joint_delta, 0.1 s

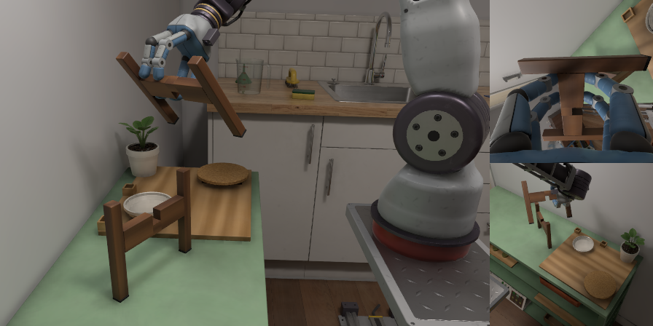R joints 36 12 117 56 68 60, 750 -97 326, 42 65 -63, -40 -49 -77, 33, tips 19 -24 146, 18 24 146, -18 25 146, -18 -24 146. Torso joints 408. Camera 599 613 451, 0 -93 -36, -100 -1 3

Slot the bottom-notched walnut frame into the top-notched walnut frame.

R480552502578555382485t500535482i500451470m500451470r500547472
